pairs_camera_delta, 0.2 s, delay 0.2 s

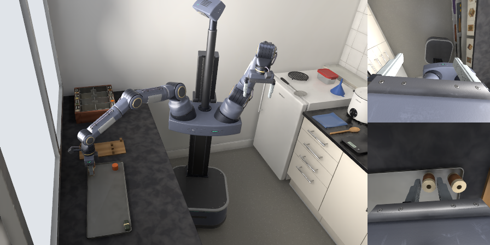R -505 260 1739, -5 83 55, -25 -55 80, 34. L 358 -136 1549, -5 83 56, -100 -5 -1, 110. Base. Camera 1248, 5 -83 -56

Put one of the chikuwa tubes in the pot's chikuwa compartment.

R: position x=-1 y=+4 z=+2 rotation rx=+0.0 ry=-0.1 rz=+0.1 grip=-3 | L: position x=+0 y=+0 z=+0 | base forward=+0 left=+0 turn_left=+0.0
